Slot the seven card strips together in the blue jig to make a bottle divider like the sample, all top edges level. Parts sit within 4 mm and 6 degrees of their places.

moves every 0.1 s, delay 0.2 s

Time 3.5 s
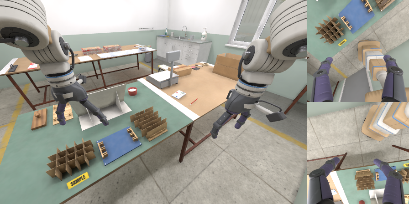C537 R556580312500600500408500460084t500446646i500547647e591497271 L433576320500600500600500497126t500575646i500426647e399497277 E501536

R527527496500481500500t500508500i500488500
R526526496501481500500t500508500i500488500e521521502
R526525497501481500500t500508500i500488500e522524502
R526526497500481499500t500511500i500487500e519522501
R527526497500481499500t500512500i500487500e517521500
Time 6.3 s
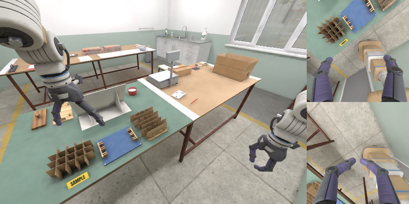C537 R599626308500600500495500400010t500487646i500513647e622533265 L431576320500600500600500497126t500575646i500426647e397497277 E501536

B510500516
B516499526
B522499536
B528500546
B533500554
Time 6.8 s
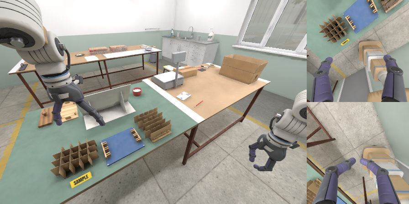C536 R599626309500600501495501400010t500487646i500513647e622533263 L431576321500600500600500497126t500575646i500426647e398497278 E501536

B536500559
B540500565
B543500570
B543500571
B545501573
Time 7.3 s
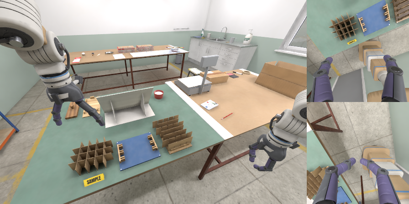C537 R599626308500600500495500400010t500487646i500513647e623533260 L431576320500600500600500497126t500575646i500426647e398497277 E501536

B544501572
B541500567
B539500564
B537500560
B531500551
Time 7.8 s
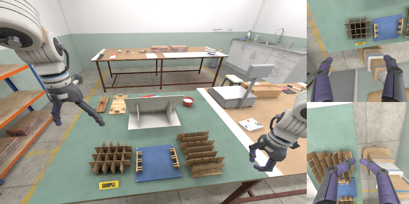C537 R599626308500600500495500400010t500487646i500513647e623533259 L431576320500600500600500497126t500575646i500426647e398497276 E501536

B527500544
B521500534
B514500523
B508500513
hold
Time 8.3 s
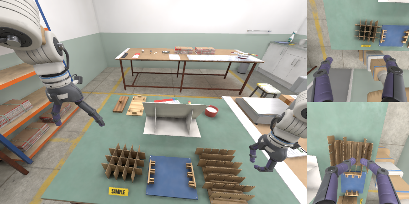C537 R599626308500600500495500400010t500487646i500513647e623533262 L431576319500600500600500497126t500575646i500426647e397497276 E501536

hold
hold
hold
hold
hold
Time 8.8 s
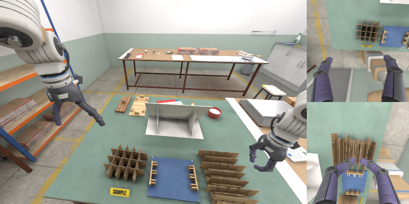C537 R599626308500600501495501400010t500487646i500513647e622533265 L431576320500600500600500497126t500575646i500426647e397497277 E501536

hold
hold
E493505
E471522
E440545
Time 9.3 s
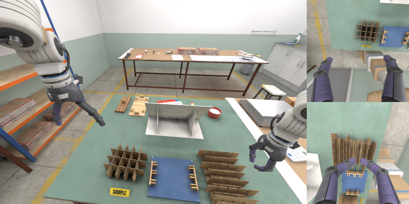C537 R599626308500600500495500400010t500487646i500513647e622533265 L431576320500600500600500497126t500575646i500426647e397497277 E501536

E415564
E408569
E426556
hold
hold
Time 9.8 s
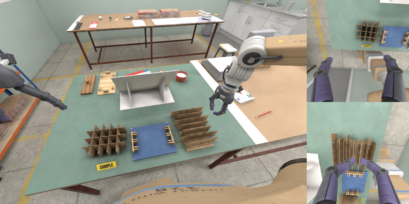C551 R566620341500600500529500404010t500487646i500513647e602527308 L404570296500600500595500531126t500575646i500426647e386491244 E481550

hold
hold
hold
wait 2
R497506493500501500500
R493515486499501500500
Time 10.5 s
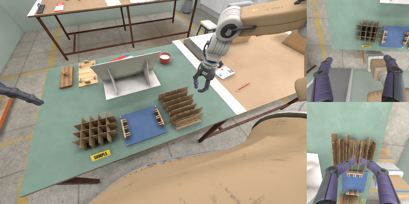C556 R553619349500600500539500408010t500487646i500513647e593525320 L397568287500600500591500541126t500575646i500426647e385489233 E475555

R490524479498502499500e493518507
R488530475498503499500e491523508
R486535472498503499500e490526509
R486534473499503500500e489524508
R489532478499502500500e488523506
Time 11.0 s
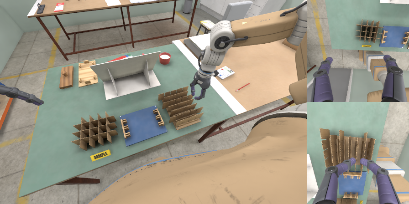C556 R549629342501600498536498407010t500487646i500513647e590531323 L397568287500600500591500541126t500575646i500426647e385489233 E475555

R493528484499502500500e489518505
R496520491e492513503
R499512496
R500506499
R500503498
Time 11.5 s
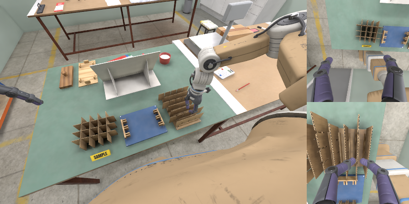C556 R544645333502600495533495406010t500487646i500513647e585542326 L397568287500600500591500541126t500575646i500426647e385489233 E475555

hold
R500499499
hold
hold
hold
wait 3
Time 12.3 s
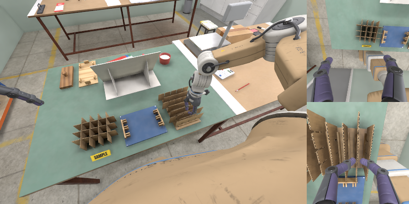C556 R544647333501600496533495406010t500487646i500513647e585544326 L397569287500600500591500541126t500575646i500426647e384489233 E475555

hold
R499502499
R499507499
R500511499
R500512499t500505500i500495500
R500509499
R500505498t500505500i500495500
Rt500505500i500495500
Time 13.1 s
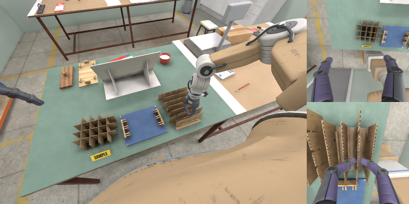C556 R544652333501600496533495406008t500488646i500512647e583546326 L397569287500600500591500541126t500575646i500426647e385489233 E475555

R500497499t500503499i500495498
R500486499t500508496i500487494
R499474499t500513492i500479488
R497460497t500514492i500478488
R491453495t500514493i500478488
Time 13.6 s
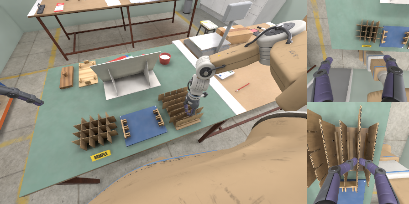C556 R544653333501600496533495406000t500492647i500508647e584546326 L397569287500600500591500541126t500575646i500426647e385489233 E475555

R476462491e484479506
R460476486e465486513
R449488482e451493515
R446495481
R446498481
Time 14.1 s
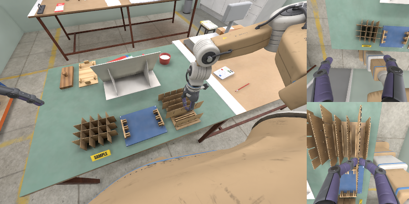C556 R535634330501600496533496406000t500493645i500507646e580537328 L397569287500600500591500541126t500575646i500426647e384489233 E475555

R447498480
R448499480
R448499480500499500500
R447499481
R450502482
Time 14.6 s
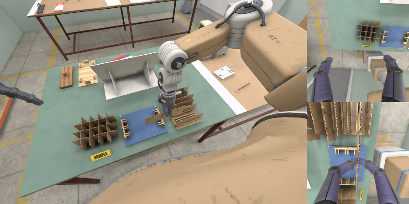C556 R507632321502600496533495406000t500493645i500507646e552537332 L397568287500600500591500541126t500575646i500426647e385489233 E475555

R457513484
R469524488
R484526494e479516490
R496521499
R502513500
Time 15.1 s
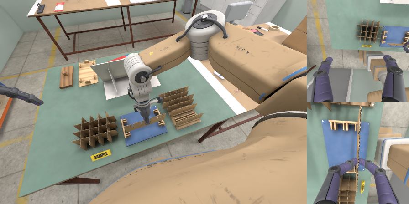C556 R483638313503600495534495406000t500493645i500507646e527543326 L397568287500600500591500541126t500575646i500426647e385489233 E475555

R503507500
hold
R501500499
R501499499
hold
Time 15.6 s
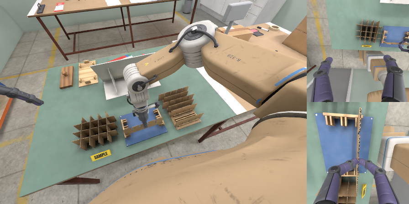C556 R481645312502600496534495406000t500493645i500507646e525547324 L397568287500600500591500541126t500575646i500426647e385489233 E475555

hold
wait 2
R502499500
R503499500
hold
hold
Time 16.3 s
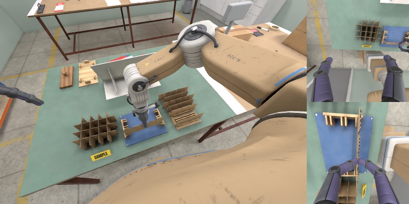C556 R481645312502600496534495406000t500493645i500507646e525547324 L397568287500600500591500541126t500575646i500426647e385489233 E475555

R501499500
hold
hold
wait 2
R501499499499501500500
R500499500
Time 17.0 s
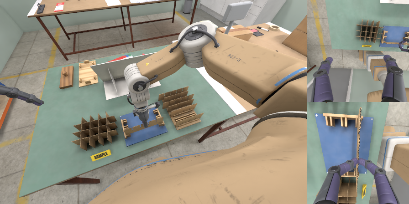C556 R482645313502600496534495406000t500493645i500507646e525547325 L397568287500600500591500541126t500575646i500426647e385489233 E475555

R500503500
R501507500
R501511499
R501514499
R502512499
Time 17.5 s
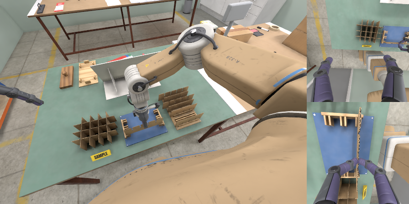C556 R482647313502600495533494406000t500493645i500507646e525548324 L397568287500600500591500541126t500575646i500426647e385489233 E475555

R502507500
R501503500
hold
hold
Rt500510495i500483492
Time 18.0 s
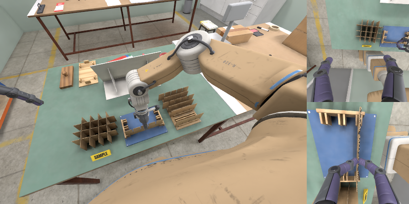C556 R482652313502600495533494406000t500494645i500507646e524552323 L397568287500600500591500541126t500575646i500426647e385489233 E475555

Rt500504499i500494498
Rt500499500i500501500
Rt500497500i500503500
Rt500495500i500504500
Rt500493500i500506500
Ri500504500
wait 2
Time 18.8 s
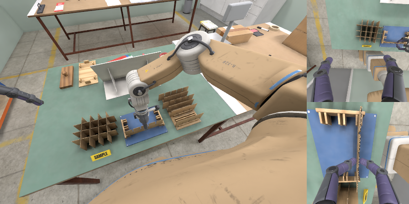C556 R482653313502600495533494406006t500489646i500511646e524552323 L397569287500600500591500541126t500575646i500426647e385489233 E475555

R501497499
R501495499
R502487499
R504478501
R513475509t500503499i500494498
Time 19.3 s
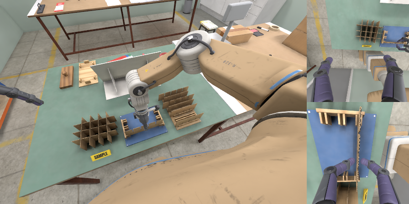C556 R482652313502600495533495406013t500485646i500514646e524552323 L397568287500600500591500541126t500575646i500426647e385489233 E475555

R523477519t500502500i500499500
R532486527t500504499i500493498
R539494531t500498501i500501501
R542498533t500499501i500502501
R540499533
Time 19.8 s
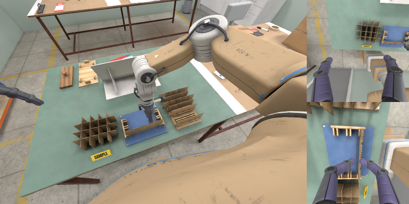C556 R490642320502600495533495406007t500487645i500511646e534544329 L397569287500600500591500541126t500575646i500426647e385489233 E475555

R540499533
R541499533501500500500e531492503
R540499532
R539498533
R539499532
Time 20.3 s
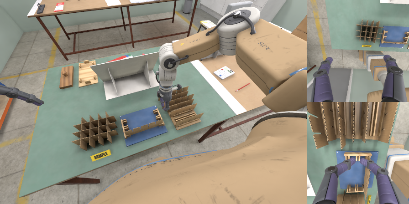C556 R511642337501600495533495406010t500486646i500513646e554541332 L397568287500600500591500541126t500575646i500426647e385489232 E475555

R538499532
R535503529
R528507523
R517510513
R508511505
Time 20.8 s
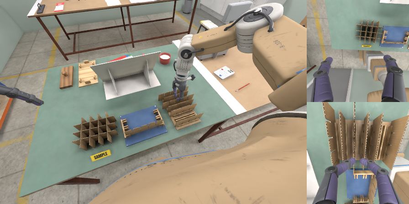C556 R529642353501600495533495406010t500486646i500513647e566540331 L397568287500600500591500541126t500575646i500426647e385489232 E475555

R501507500
R500503499
R500501498
hold
hold
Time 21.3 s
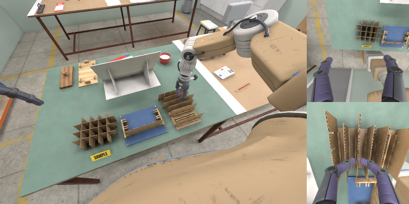C556 R536647358501600495533495406010t500486646i500513647e566543331 L397568287500600500591500541126t500575646i500426647e385489232 E475555

hold
hold
hold
R499498498
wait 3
R500502498
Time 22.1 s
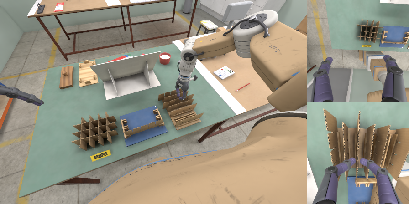C556 R535648358502600495533495406010t500486646i500513647e566543331 L397568287500600500591500541126t500575646i500426647e385489232 E475555

R500506498
R500510499
R500512499t500505500i500495500
R500509498
R500504499t500505500i500495500
Rt500505500i500495500
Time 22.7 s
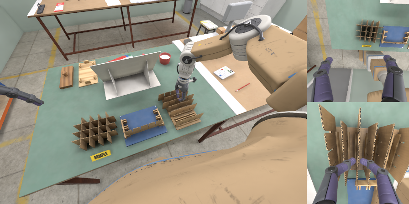C556 R535651358502600495533495406009t500487646i500513647e564547331 L397568287500600500591500541126t500575646i500426647e385489232 E475555

R500497498t500503499i500495498
R500486498t500508495i500487493
R500473499t500513492i500479488
R498459497t500514492i500479488
R492452493t500514493i500480489
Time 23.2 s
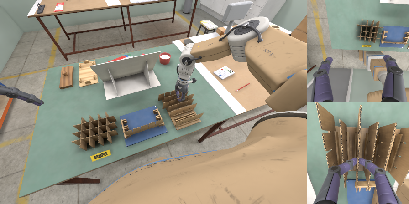C556 R535652358502600495533495406000t500492646i500507646e565546331 L397568287500600500591500541126t500575646i500426647e385489232 E475555

R478462484e493476501
R463476475
R454488470
R451494469
R452498468
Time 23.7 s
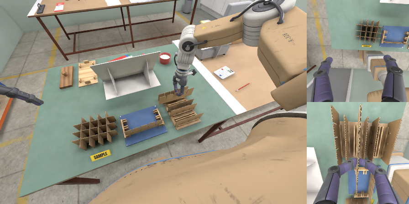C556 R527633353501600496533496406000t500493645i500507646e565534331 L397568287500600500591500541126t500575646i500426647e385489233 E475555

R452499468
R452499468
R453499469
R454499469
R454501470e454503487
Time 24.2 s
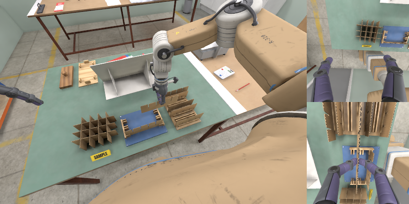C556 R501632337502600496533495406000t500493645i500507646e546536331 L397568287500600500591500541126t500575646i500426647e385489232 E475555

R461513474
R471524480
R485526489
R496521497
R501514499
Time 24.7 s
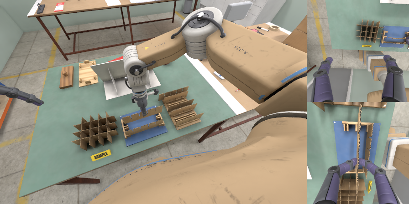C556 R479638324502600495533495406000t500493645i500507646e525541325 L397568287500600500591500541126t500575646i500426647e385489233 E475555

R502506499
R502501500
R502500500
hold
R501499499
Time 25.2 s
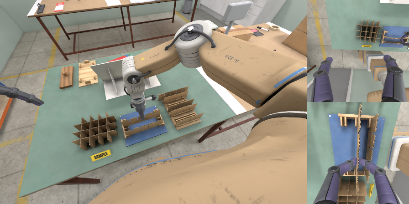C556 R478645323502600495533495406000t500493645i500507646e522546323 L397568287500600500591500541126t500575646i500426647e385489233 E475555

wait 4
R502499500
R503499500
hold
hold
hold
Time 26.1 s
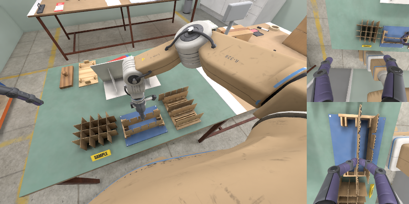C556 R478645323502600496533495406000t500493645i500507646e523546323 L397568287500600500591500541126t500575646i500426647e385489233 E475555

R501501499
R501504499
R501507499
R501509499
R501512499
R501514499
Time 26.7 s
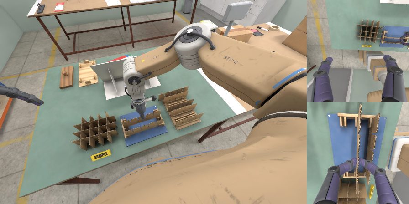C556 R478647323502600495533495406000t500493645i500507646e522548323 L397568287500600500591500541126t500575646i500426647e385489233 E475555

R501512499
R501507500
R502503499
R502500499
hold
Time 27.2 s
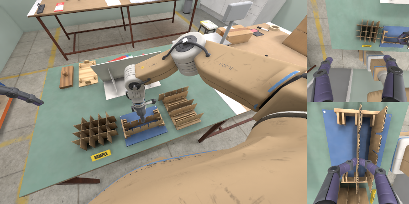C556 R478654323502600495533495406000t500493645i500507646e521552321 L397568287500600500591500541126t500575646i500426647e385489233 E475555

hold
Rt500507497i500489495
Rt500499500i500499500
Rt500498500i500502500
Rt500496500i500504500
Rt500496500i500504500
hold
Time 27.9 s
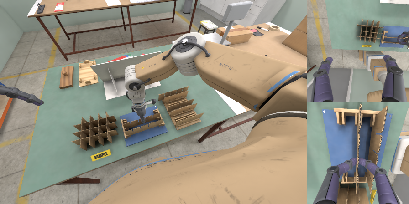C556 R478654323502600495533495406001t500491645i500509646e521552321 L397568287500600500591500541126t500575646i500426647e385489233 E475555

Rt500498500i500503500
Rt500498500
Ri500502500
R501497500t500499501
R501491500
R501480499
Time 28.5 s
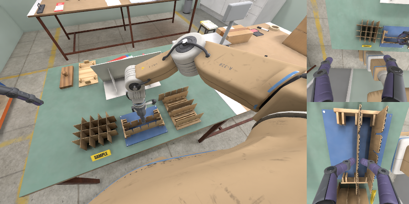C556 R478654323502600495533495406011t500486645i500513646e521553321 L397568287500600500591500541126t500575646i500426647e385489233 E475555

R507473504t500502499i500497499
R515470513499500500500t500507497i500491497
R525477523t500503499i500497499
R533488532t500506498i500493497
R538496537500499500500t500496502i500505502
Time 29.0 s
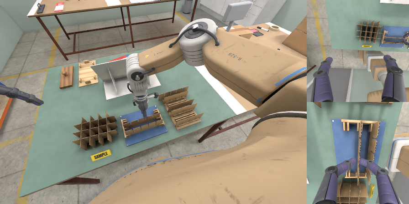C556 R482643327501600495533495406003t500490644i500509645e526546325 L397568287500600500591500541126t500575646i500426647e385489233 E475555

R539499538
R539499538
R539499538i500502501
R538499537
R538498537
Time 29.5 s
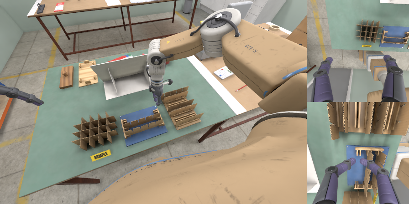C556 R501642347501600495534495406010t500486646i500513646e541542330 L397568287500600500591500541126t500575646i500426647e385489232 E475555

R538498538501500500500
R538498538
R536501535e497514499
R533504531e490521497
R524508522
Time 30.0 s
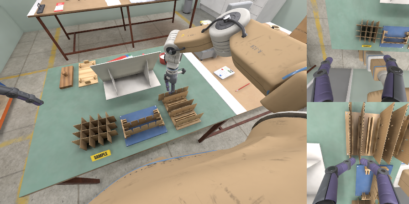C556 R521641367501600495534495406010t500486646i500513646e548543331 L397568287500600500591500541126t500575646i500426647e385489232 E475555

R512511511
R504510502
R501506498
R501502498
R501501497
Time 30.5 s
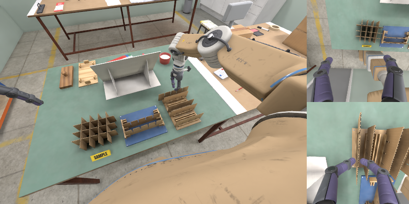C556 R530646375501600495534495406010t500486646i500513646e543552329 L397568286500600500591500541126t500575646i500426647e385489232 E475555

hold
hold
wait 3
R500497496
R500497495
hold
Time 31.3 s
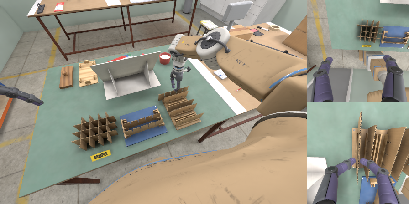C556 R530648376501600495534495406010t500486646i500513646e543553329 L397568286500600500591500541126t500575646i500426647e385489232 E475555

hold
R501501496
R501505495
R501510495500501501500
R501512496t500505500i500495500
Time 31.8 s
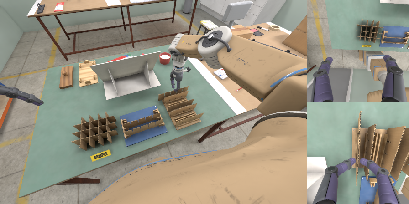C556 R529648375501600495534495406010t500486646i500513646e543553329 L397568286500600500591500541126t500575646i500426647e385489232 E475555

R501509497
R501504498t500506500i500495500
Rt500505500i500495500
R501497497t500501499i500498499
R501488497t500506497i500490495
